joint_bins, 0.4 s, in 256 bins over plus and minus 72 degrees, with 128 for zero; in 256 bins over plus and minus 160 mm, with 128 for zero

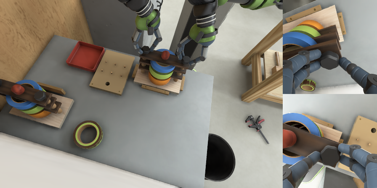R joints -11 -4 105 42 -109 60, 427 -68 1010, 21 18 -96, 71 -70 3, 30, tips 0 -25 145, 12 23 146, -12 23 147. L joints -40 -14 115 -42 -110 -59, 368 94 1012, 28 -5 -96, 7 100 -3, 30, tips 0 24 146, 12 -24 146, -12 -23 146. Torso joints 832. Base. Camera 820 149 1521, -38 -20 -91, -58 82 6

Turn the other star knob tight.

120 116 140 119 172 180 19 128 145 121 128 115 123 128 114 123 138 116 137 135 174 77 22 128 117 124 128 135 126 128 135 126 128 128 128 128
